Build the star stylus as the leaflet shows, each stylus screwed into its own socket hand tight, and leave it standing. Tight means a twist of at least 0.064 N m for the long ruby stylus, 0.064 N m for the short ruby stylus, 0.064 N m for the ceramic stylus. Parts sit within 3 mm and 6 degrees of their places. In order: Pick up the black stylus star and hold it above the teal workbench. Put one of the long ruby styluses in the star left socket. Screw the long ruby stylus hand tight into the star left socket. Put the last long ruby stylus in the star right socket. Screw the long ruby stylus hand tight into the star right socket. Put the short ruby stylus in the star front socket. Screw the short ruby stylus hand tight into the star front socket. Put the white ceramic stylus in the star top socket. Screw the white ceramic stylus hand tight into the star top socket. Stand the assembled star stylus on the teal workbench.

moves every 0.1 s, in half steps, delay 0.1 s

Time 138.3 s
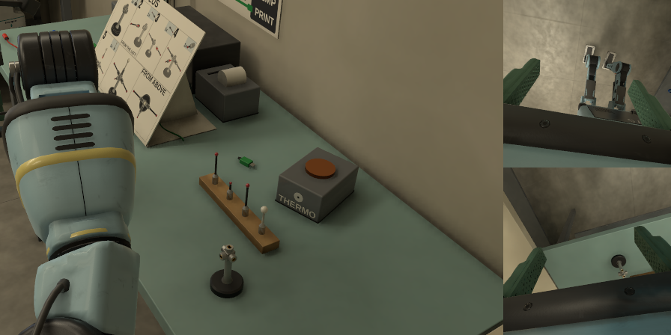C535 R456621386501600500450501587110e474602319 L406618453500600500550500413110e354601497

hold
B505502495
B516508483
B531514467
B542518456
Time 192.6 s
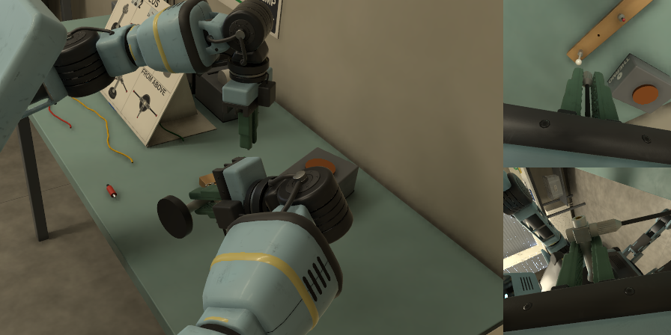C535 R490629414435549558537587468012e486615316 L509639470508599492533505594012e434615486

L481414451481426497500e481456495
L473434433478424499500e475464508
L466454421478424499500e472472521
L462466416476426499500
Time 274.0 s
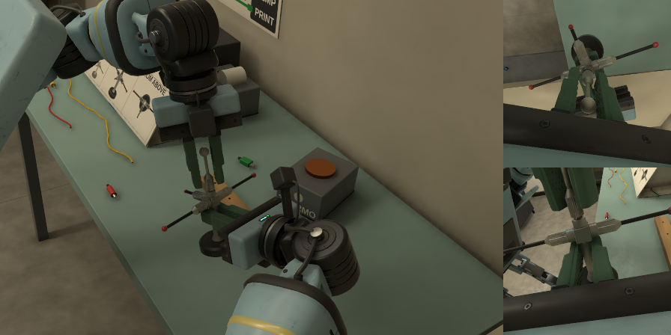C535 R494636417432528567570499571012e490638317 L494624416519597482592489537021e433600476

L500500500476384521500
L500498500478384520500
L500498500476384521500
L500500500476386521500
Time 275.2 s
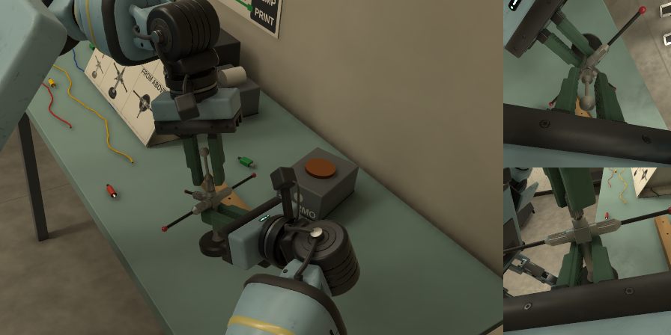C535 R494636417432528567570499571012e490638317 L494623416519596481403521509021e426589474

L500500500491454508500
L499500498509546492500e517524510
L500502500521600482500e531548517
L500502500522614480500
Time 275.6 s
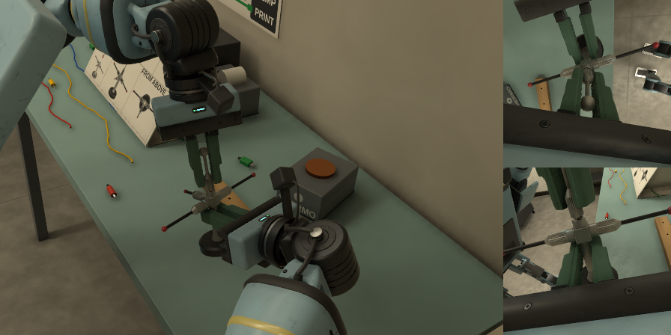C535 R494636417432528567570499571012e490638317 L494623416519597482403515479013e426589474

L500502500522616480496
L499498498524618479500
L499500498524616479500
L499502498524616479500
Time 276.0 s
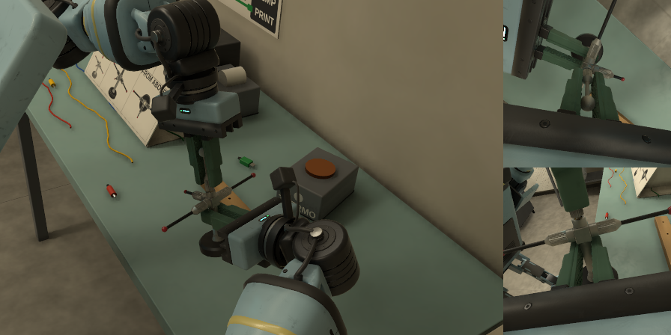C535 R494636417432528567570499571012e490638317 L494623416519597482425526561013e430596475

L500502500524616479500
L498502501524616479500
L500500500522612480500
L500500500520606481500e502502499
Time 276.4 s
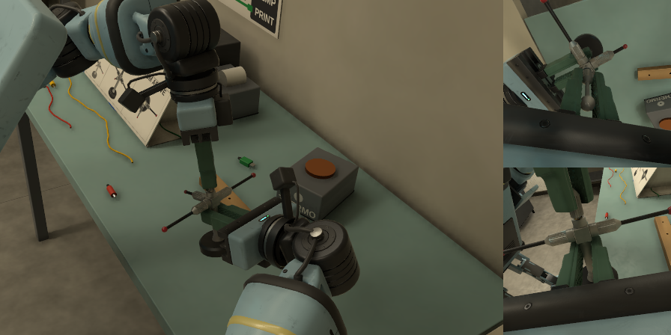C535 R494636417432529567570499571012e490638317 L494624416519597482503518598013e433600476

L499500498520602481500
L497500499522608480500
L498502501524614479500
L500502500524616479500
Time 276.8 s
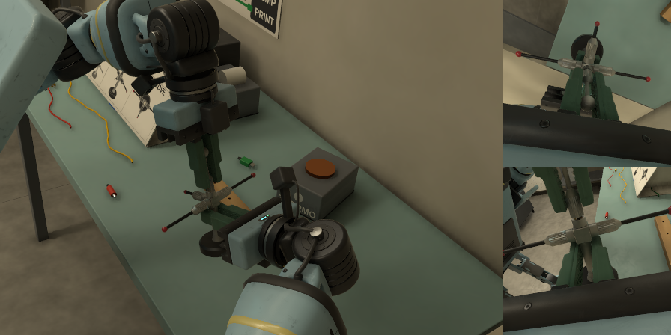C535 R494636417432529567570499571012e490638317 L494623416519597482574498567013e434602475

L500502500522616480500
L500500500522616480500
L500500500522616480500
L500502500524616479500
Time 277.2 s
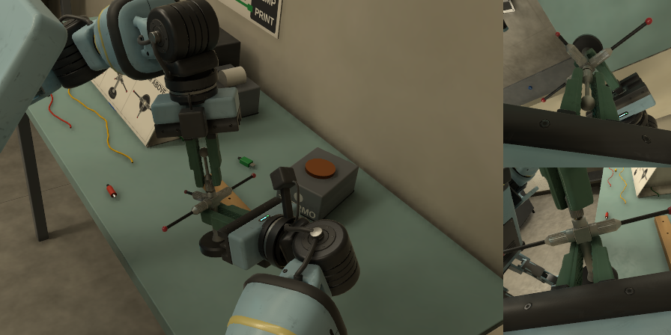C535 R494636417432529567570499571012e490638317 L494624416519596482597478485013e435605475

L500502500524616479500
L500502500524616479500
L499500498524616479500
L499500498524616479500
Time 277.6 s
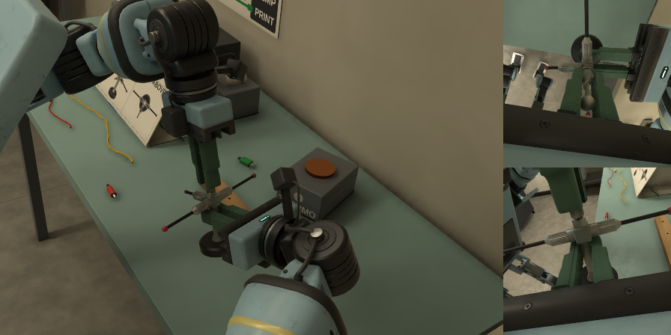C535 R495636417432528568570499571012e490639317 L494624416519596481546475415013e437608475

L499502498524616479500e505502496
L500502500524616479500
L500502500514572487514e496492502
L500502500497482503508e487478506
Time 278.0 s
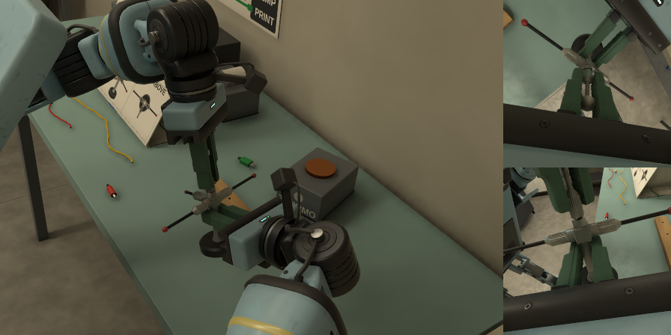C535 R495636417432528567570499571012e490639317 L494624416519596481454492412013e437609475

L500500500483412516500
L500498500478388520500
L500500500477382523500
L500500500476384521500
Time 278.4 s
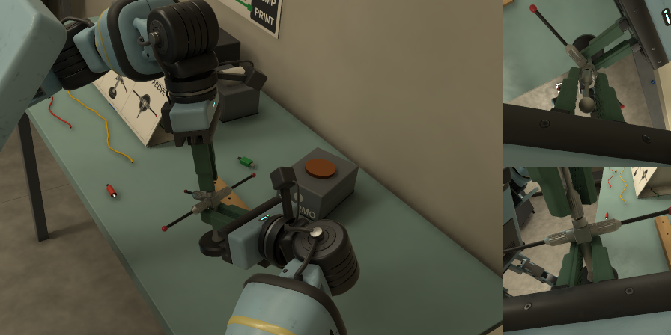C535 R494636417432528567570499571012e490638317 L494624416519597482503481402021e436606475

L500498500476386521500
L498498501476384521500e490482502
L498500501476382521500
L500500500476384521500
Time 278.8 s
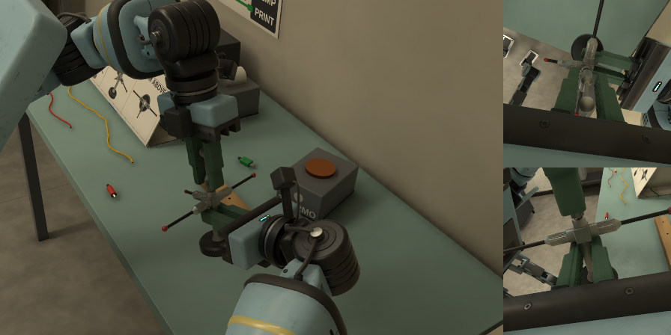C535 R494636417432528567570499571012e490638317 L494624416518597482579474444021e434603475

L500500500476388521500
L500500500478392520500
L500498500480396519500
L500500500480392519500
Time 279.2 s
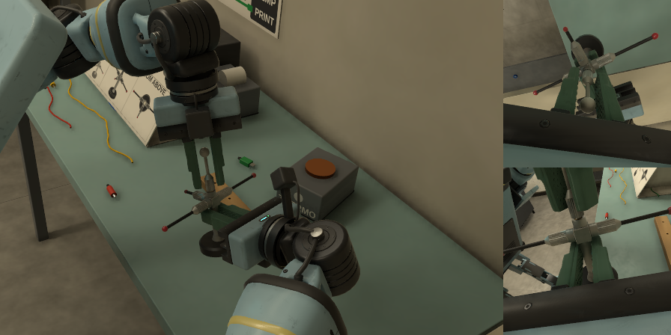C535 R494636417432528567570499571012e490638317 L494624416518597481596487526021e433600476

L500500500478386520500
L500500500476386521500
L498500501476384521500
L500500500478384520500
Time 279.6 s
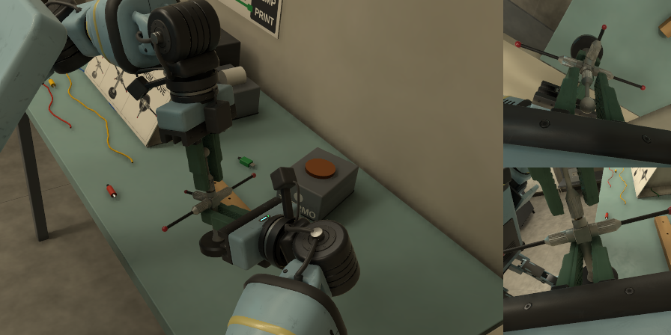C535 R494636417432528567570499571012e490638317 L494624416518597481545508589021e431598475

L500498500478386520500
L500498500476384521500e486478497
L498500501476384521500
L498500501476386521500
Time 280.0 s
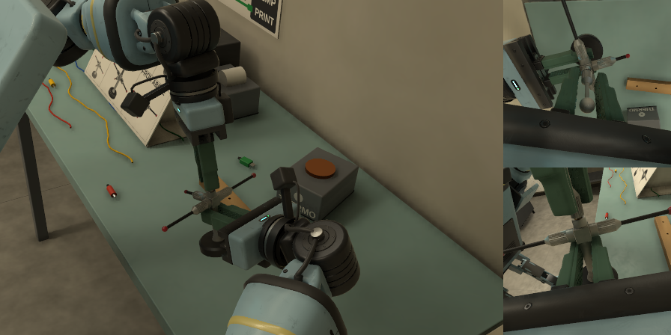C535 R494636417432528567570499571012e490638317 L494624416519597482460524588021e429594475

L500500500476384521500
L500500500477384523500
L500500500477384523500e484474487
L500498500476384521500
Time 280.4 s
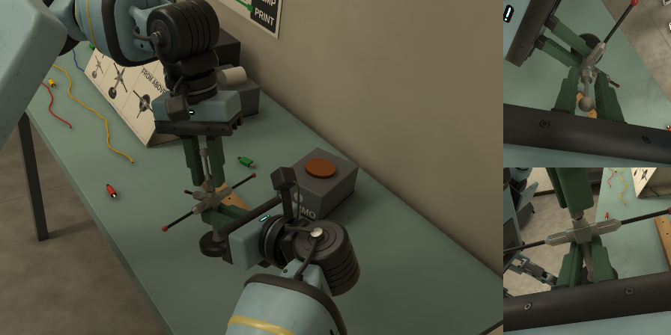C535 R494636417432528567570499571012e490638317 L494624416518597481405522522021e426590474

L500498500480396519500
L498500501488436512500
L500500500
hold
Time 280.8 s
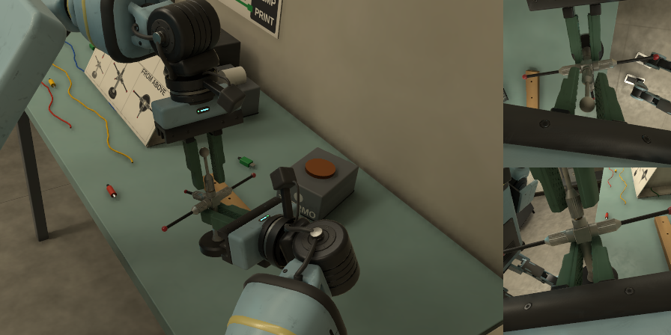C535 R494636417432528567570499571012e490638317 L494624415519597482412508452021e423585472

hold
L500500500509548492488e516526513
L499500498519596483500e533550521
L501502502524614479500
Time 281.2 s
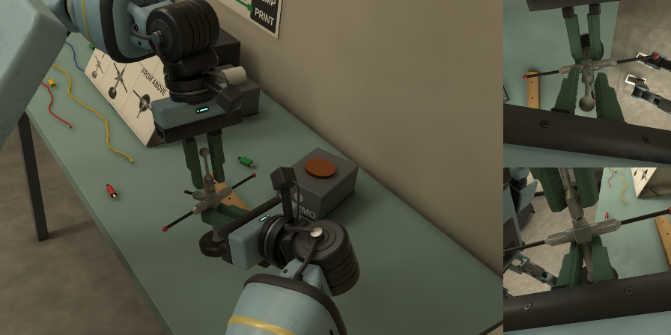C535 R494636417432528567570499571012e490638317 L494624415519596482407511464019e424587473

L500500500524616479500
L499500498524616479500
L499502498522614480500
L499502498522614480500
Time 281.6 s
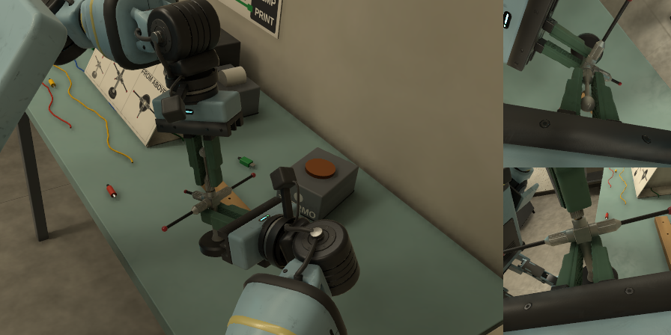C535 R494636417432528567570499571012e490638317 L494624416519597482417525549013e429594475

L500502500524616479500
L499502498524616479500
L499502498524618479500
L499502498524616479500
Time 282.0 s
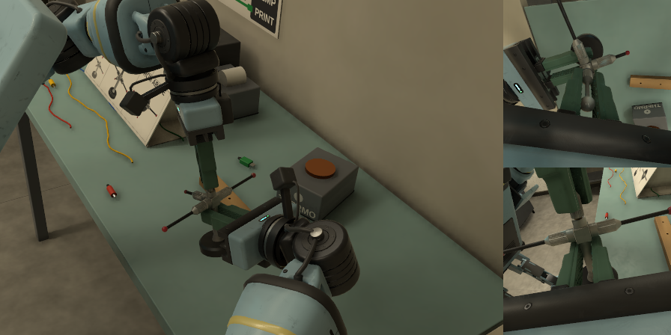C535 R494636417432528567570499571012e490638317 L494624416519596482487521597013e432599476

L500502500524614479500e504508500
L500502500522610480500
L498500501520604481500e503504501
L500502500520606481500
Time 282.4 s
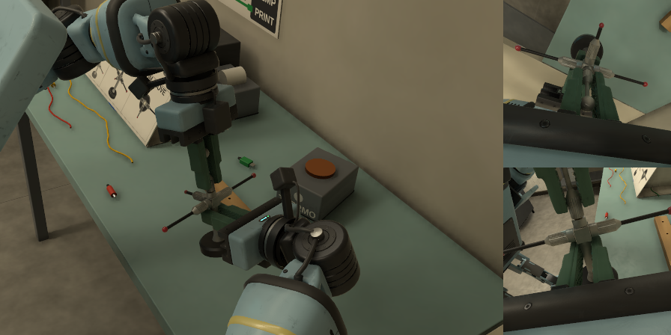C535 R494636417432529567570499571012e490638317 L494624416519596481574498567013e433602476

L500502500522610480500
L499502498524614479500
L499502498524614479500
L500502500524616479500
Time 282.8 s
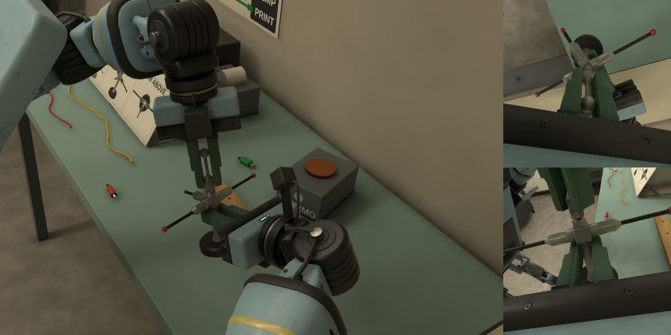C535 R494636417432529567570499571012e490638317 L494624416519596482598481501013e435604476

L500502500524618479500
L500502500524616479500
L499502498524616479500
L499502498524616481500
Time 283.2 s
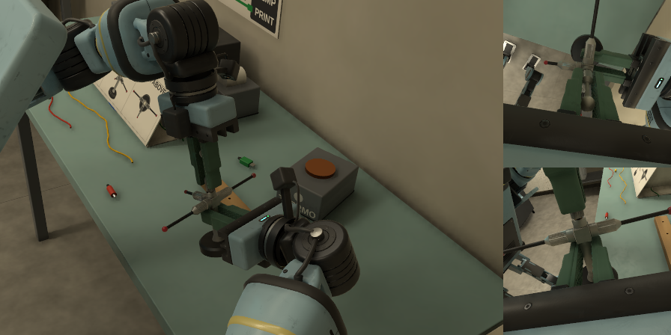C535 R494636417432528567570499571012e490638317 L494624416519596482559474423013e436607475

L499502498524614481500
L500502500524616479500
L500502500522614480515e502502499
L500502500509548492508e491482504
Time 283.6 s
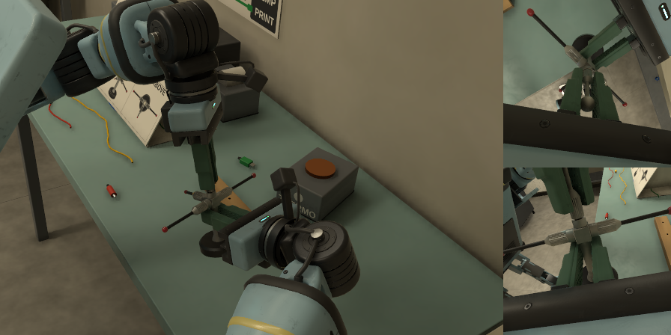C535 R494636417432528567570499571012e490639317 L494624416519596482475486404013e437609475

L500500500492454508500
L500498500480400519500
L500500500476386521500e492484501
L500500500476384521500
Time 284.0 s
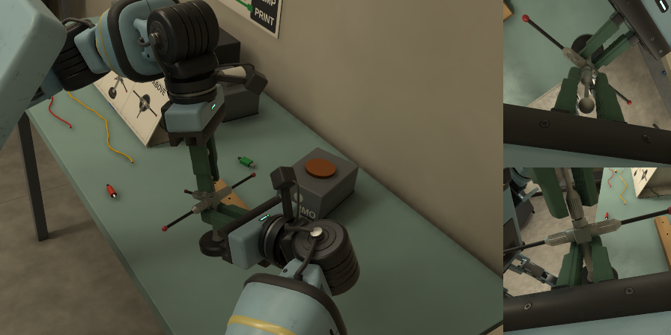C535 R494636417432528567570499571012e490638317 L494624416518597482488484402021e436606475

L498498501476384521500
L500500500476384521500
L500500500476384521500
L500500500478390520500
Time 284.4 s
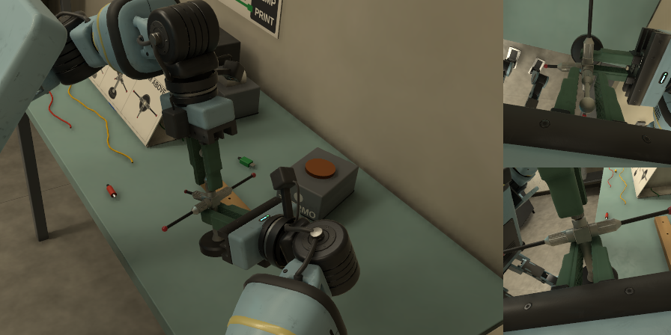C535 R494636417432528567570499571012e490638317 L494624416519596481569474433021e434603476

L500498500478396520500
L500500500478394520500
L498500501478390520500
L498500501478386520500
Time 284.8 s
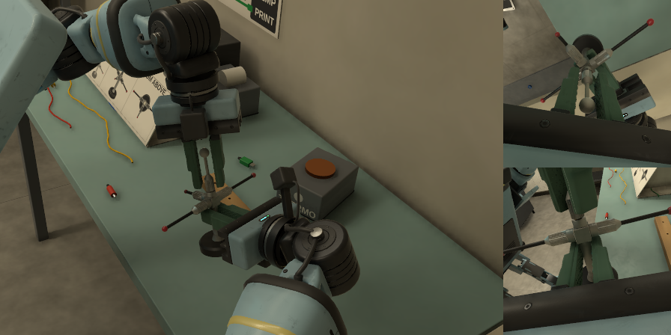C535 R494636417432528567570499571012e490638317 L494624416518596481598483508021e433601476

L500500500476386521500
L500500500476384521500
L500498500477384523500e488478497
L500500500477384523500
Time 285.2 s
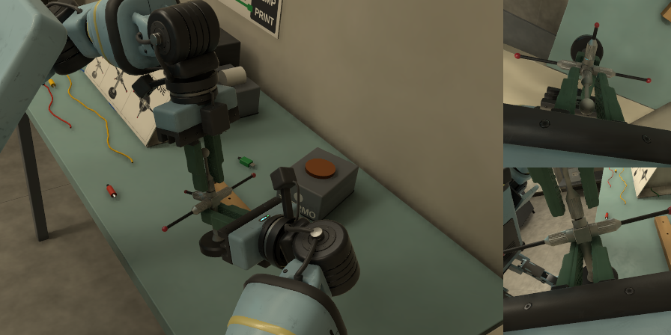C535 R494636417432528567570499571012e490638317 L494624416519596481559504581021e431598476

L500498500478384520500
L500500500478384520500
L498498501476384521500
L500500500476384521500e484476494
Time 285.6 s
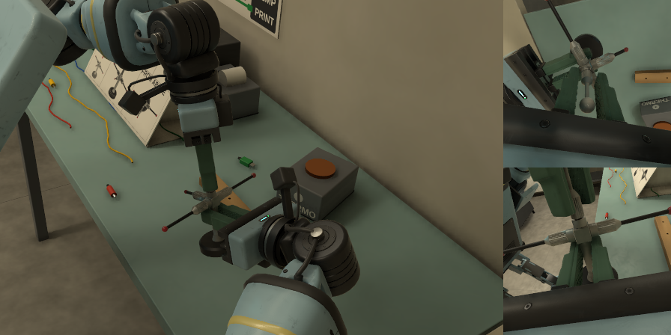C535 R494636417432528567570499571012e490638317 L494624416519597482475522594021e429594475

L500500500476384521500
L500500500476384521500
L498500501477384523500
L498500501477384523500
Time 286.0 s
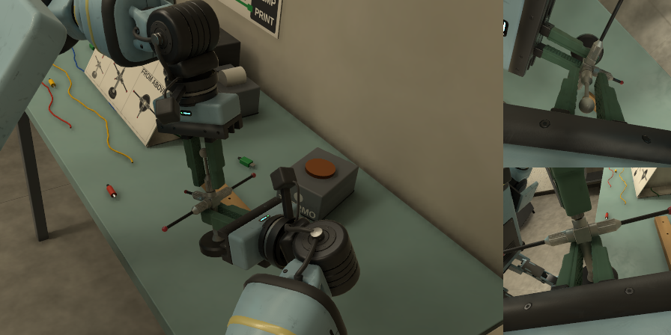C535 R494636417432528567570499571012e490638317 L494624416519596481410525536021e426589474

L500500500476384521500
L500500500486430513488e496494495
L499498498503518497500e521532513
L499500498517588484500e536556524
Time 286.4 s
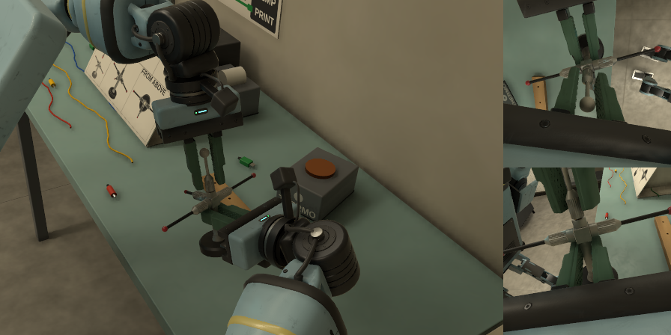C535 R494636417432528567570499571012e490638317 L494624416519596482408511463020e424586472

L503502501522614480500
L500502500524616479500
L499502498524618479500
L499500498524618479500
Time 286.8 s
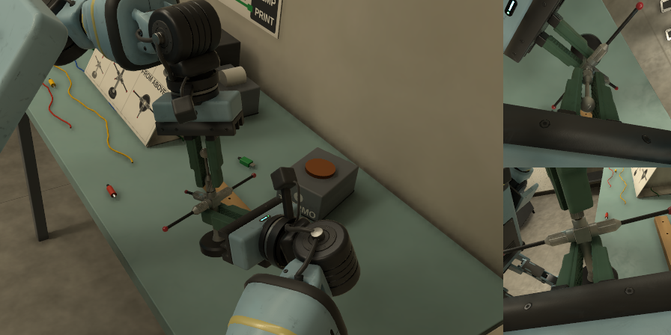C535 R495636417432528567570499571012e490638317 L494624416519597482410524536013e429595475

L500502500524616479500
L500502500524614479500
L497500499524616479500
L497500499522614480500
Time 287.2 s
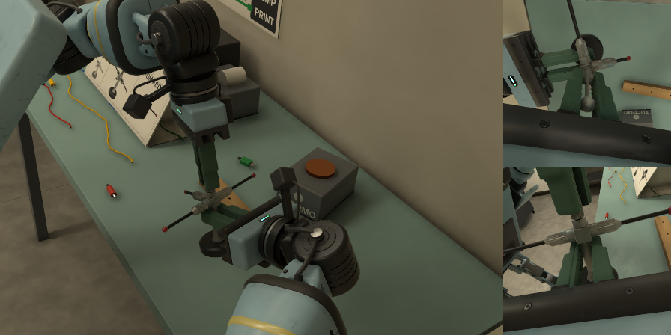C535 R494636417432528567570499571012e490638317 L494624416519597482474523594013e432599476

L499502498520608481500e504508500
L500502500520604481500
L500500500522608480500
L500500500524612479500
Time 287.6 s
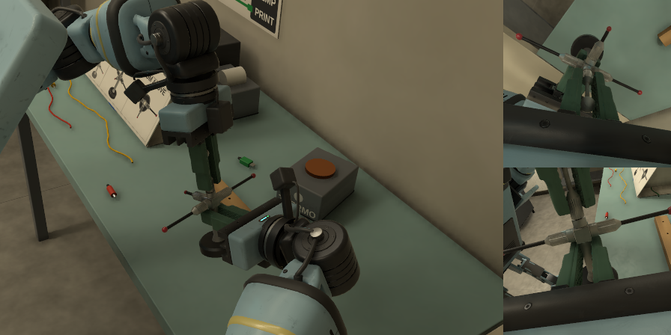C535 R494636417432529567570499571012e490638317 L494624416519596481554506584013e433601476

L500502500524614479500
L500502500522614480500e504508500
L500502500522614480500
L500500500524618479500
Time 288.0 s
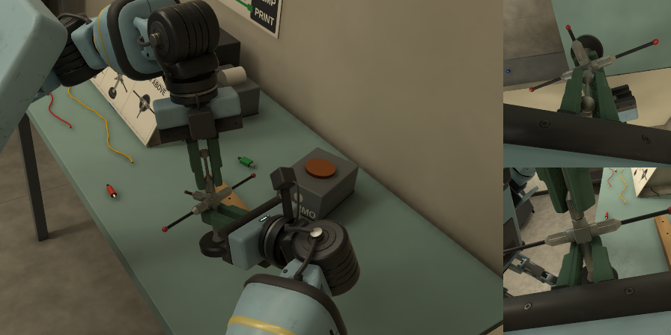C535 R494636417432529567570499571012e490638317 L494624416519597482598484514013e435604476

L499502498524618479500
L499502498522616480500
L500502500524616479500
L500502500524616479500
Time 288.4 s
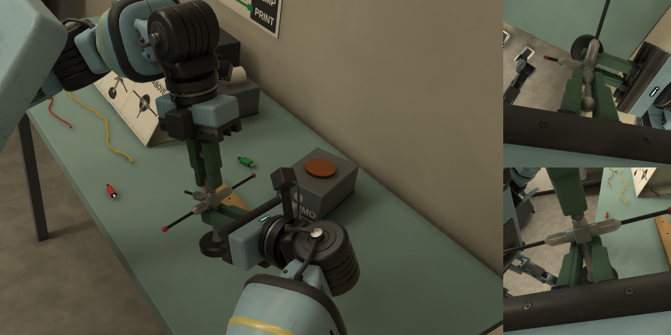C535 R494636417432528567570499571012e490639317 L494624416519596481569474433013e436607475

L499502498524616479500
L499502498524616479500
L499502498524616479500
L500502500523606482500
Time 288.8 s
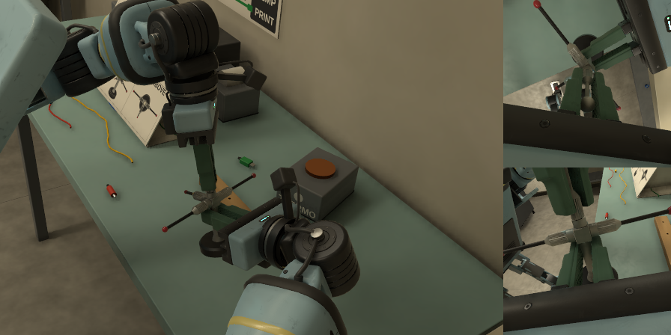C535 R494636417432528567570499571012e490639317 L494624416519596481489483402013e437609475

L500502500513564490500
hold
hold
L499500498498492501514e496490502
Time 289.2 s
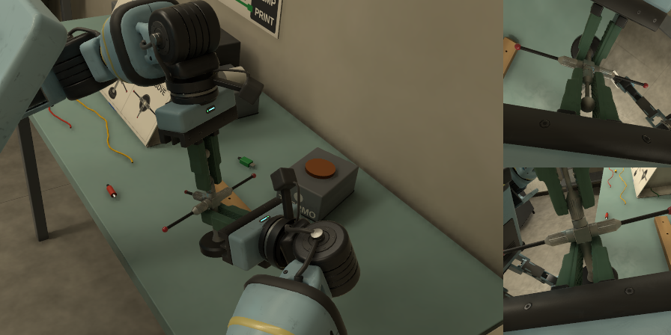C535 R495636417432528568570499571012e490639317 L494624416518597482441496419013e438610474

L499500498491452508508e487474506
L500500500481408517500
L501500502478388520500
L500500500476386521500e491484504
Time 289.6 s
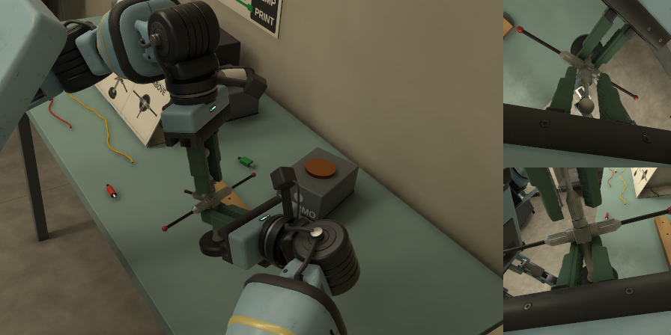C535 R494636417432528567570499571012e490638317 L494624415519596481473487405027e436607475

L500500500476384521500
L498498501476384521500
L500500500477382523500
L500500500477384523500
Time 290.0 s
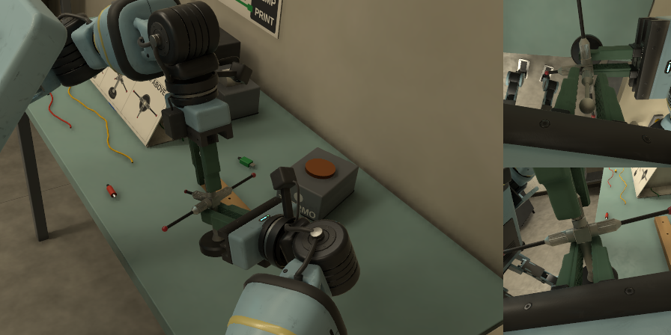C535 R494636417432528567570499571012e490638317 L494624415519596481557474422021e435604476

L500500500478390520500
L498498501479396518500
L500500500479396518500
L500500500478390520500
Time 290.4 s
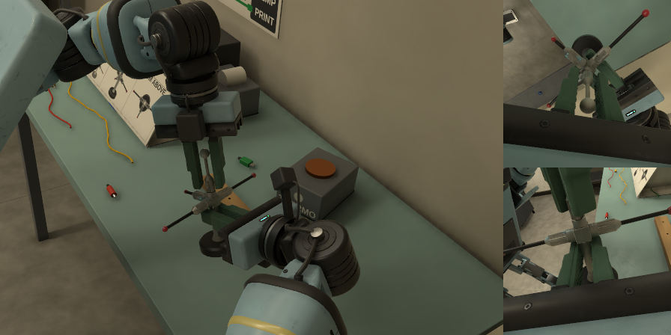C535 R494636417432528567570499571012e490638317 L494624416519597482598480494021e433602476

L500500500476386521500
L500500500476384521500
L498500501476384521500
L500498500476384521500
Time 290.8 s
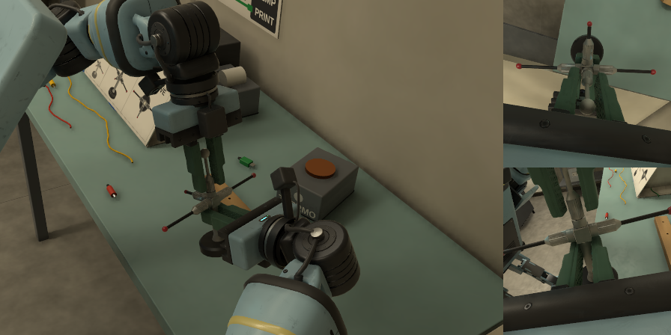C535 R494636417432528567570499571012e490638317 L494625415519596481570500571021e432599476

L500498500477384523500e487478495
L500500500477386523500
L500500500478386520500
L498500501478384520500
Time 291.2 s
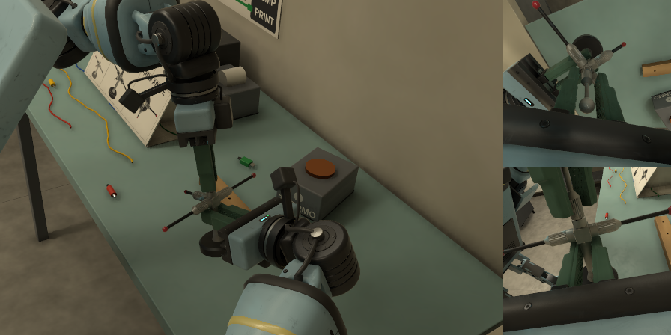C535 R494636417432528567570499571012e490638317 L494624415518597481490521597021e430595475

L500500500476384521500
L500498500476384521500
L500500500477384523500e485474489
L498500501477384523500
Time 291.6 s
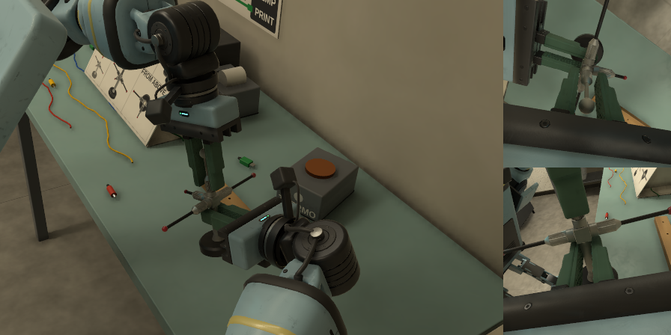C535 R494636417432528567570499571012e490638317 L494625416519596481418526550021e427591474

L500498500476384521500
L500500500478388520488
L500500500491454508500e500500500
L499500498509544492500e522536517
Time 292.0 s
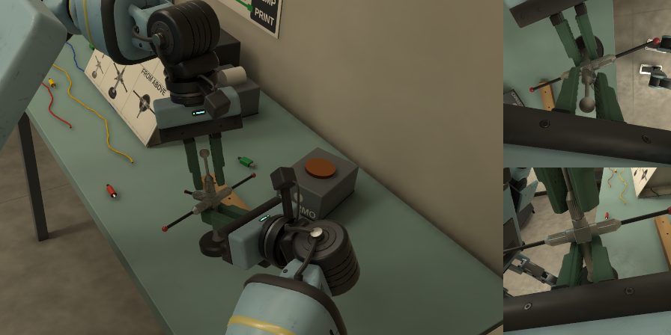C535 R494636417432528567570499571012e490638317 L494625415519597481406512467014e424586472

L500500500521600482500
L501500502524614479500
L499500498524616479500
L497500499522616480500
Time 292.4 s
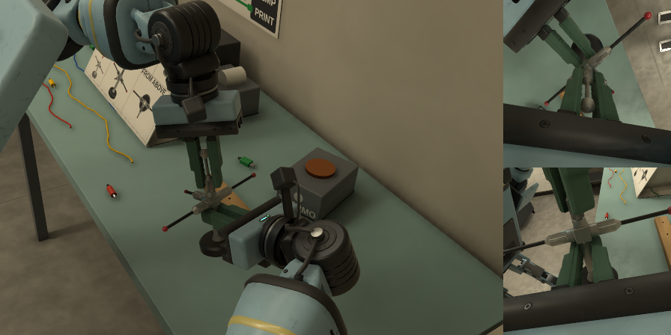C535 R494636417432528567570499571012e490638317 L494624416519597482405523522013e428593475

L499500498522616480500
L500500500524616479500
L500500500524616479500
L498500501524616479500
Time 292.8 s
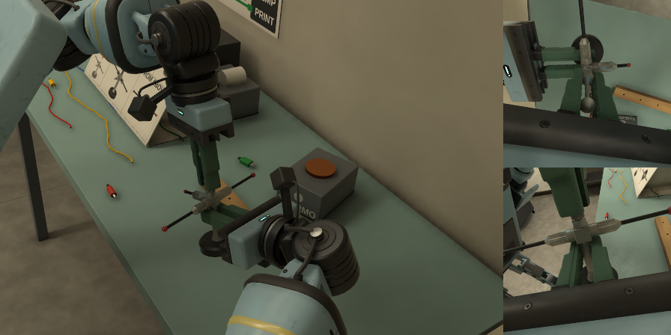C535 R494636417432528567570499571012e490638317 L494624416519597482460525589013e431597476

L500500500524614479500
L500500500524616479500
L500500500522612480500e503506501
L498500501520604481500
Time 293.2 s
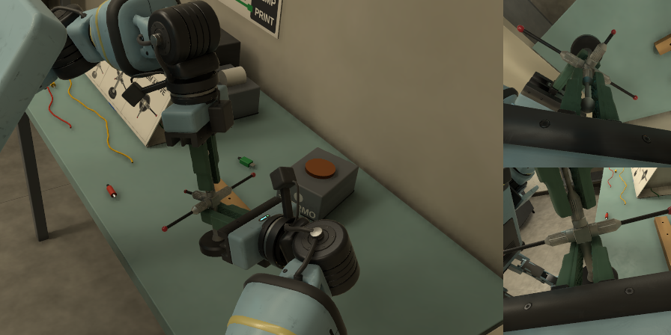C535 R494636417432528567570499571012e490638317 L494624416519597482546508589013e433601476

L498500501520604481500
L499500498522610480500
L499500498524614479500
L499500498524616479500
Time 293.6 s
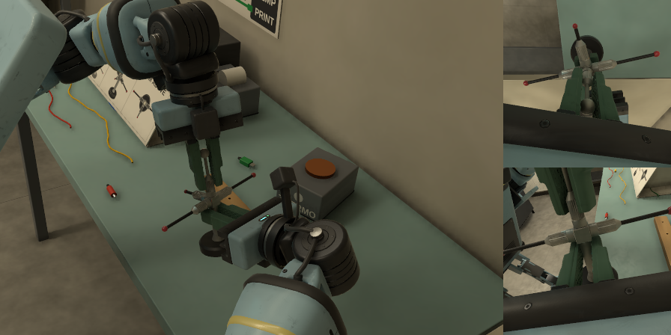C535 R494636417432528568570499571012e490638317 L494624416519596482595487529013e434603476

L500498500524618479500e504506498
L500500500524616479500
L500498500524616479500
L497500499524616479500
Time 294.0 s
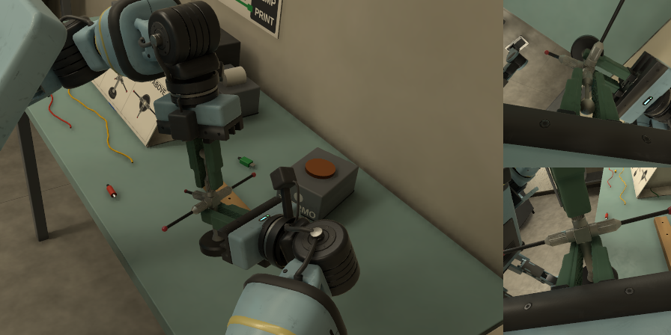C535 R494636417432528568570499571012e490638317 L494624416519597482579474445013e436605476

L500498500522616480500
L500498500524616479500
L500498500524616479500
L499500498524614479500
